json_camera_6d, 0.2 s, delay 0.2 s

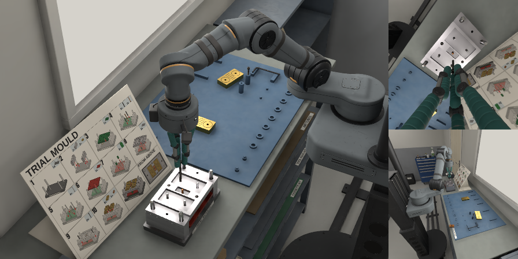R -38 82 1608, 1 75 66, -55 56 -62, 8. Base. Camera 1331, -1 -74 -67
{"arm": {"position": [-0.038, 0.082, 1.608], "rotation": [0.836, 0.360, -0.415, -0.549, 0.559, -0.621], "gripper": 0.008}, "base": [0.000, 0.000, 0.000]}

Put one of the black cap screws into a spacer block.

{"arm": {"position": [-0.069, 0.138, 1.552], "rotation": [0.828, 0.371, -0.420, -0.560, 0.549, -0.621], "gripper": 0.000}, "base": [0.000, 0.000, 0.000]}
